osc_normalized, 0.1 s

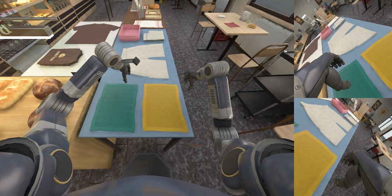R 553 -263 142, -1 0 -100, 100 8 -1, 57, tips 15 11 124, 21 82 126, 4 84 125, -12 84 122, -28 87 110. L 561 123 202, -1 0 -100, -100 8 1, 57, tips 15 -11 124, 21 -82 126, 4 -84 125, -12 -84 122, -28 -87 110. Base. Head 0 54. Camera 108 0 615, 58 0 -81, 0 -100 0

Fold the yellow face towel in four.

[0.061, 0.026, -0.024, -0.001, 0.000, 0.012, 0.00, 0.000, -0.033, 0.000, 0.000, 0.042, 0.000, 0.000, 0.045, 0.000, 0.000, 0.014, 0.000, -0.001, 0.021, 0.000, 0.058, -0.084, -0.046, 0.002, 0.002, -0.029, 0.01, 0.000, 0.033, 0.000, 0.000, -0.040, 0.000, 0.000, -0.045, 0.000, 0.000, -0.014, 0.000, -0.001, -0.014, 0.000, 0.000, 0.000, 0.000, 0.000, 0.000]
